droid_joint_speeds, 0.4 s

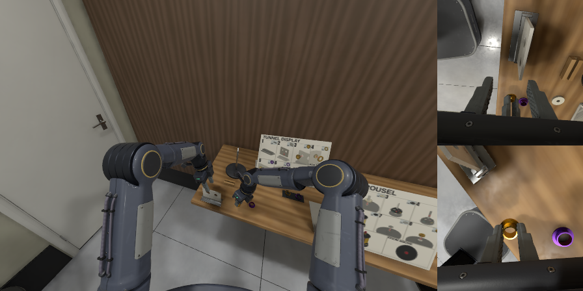R joints 2 54 18 91 -36 42 -6, 519 -60 66, 4 21 -98, 68 -72 -13, 18. L joints -18 44 -15 81 6 59 81, 539 96 172, -4 -25 -97, 97 -23 2, 46. Torso joints 593. Base. Camera 61 8 773, 81 7 -59, 9 -100 0

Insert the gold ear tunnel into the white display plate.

[1.13, -0.06, 1.02, 0.36, 0.24, -0.26, -1.62, 1.00, 0.25, 0.27, 0.50, 0.18, 0.65, -0.40, -0.24, 0.58, 0.000, 0.000, 0.000, 0.000]
